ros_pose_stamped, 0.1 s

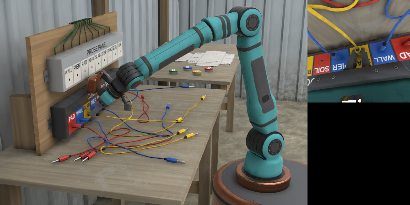R 825 248 78, 67 -18 -72, 26 97 0, 14. Camera 595 1914 637, -1 -95 -30, -100 1 -1
pose: {position: {x: 0.8255, y: 0.2482, z: 0.0778}, orientation: {x: 0.122, y: 0.919, z: -0.051, w: 0.373}}
gripper: {position: 0.0143}

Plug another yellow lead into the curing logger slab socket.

pose: {position: {x: 0.8366, y: 0.2452, z: 0.0763}, orientation: {x: 0.121, y: 0.917, z: -0.051, w: 0.376}}
gripper: {position: 0.0068}
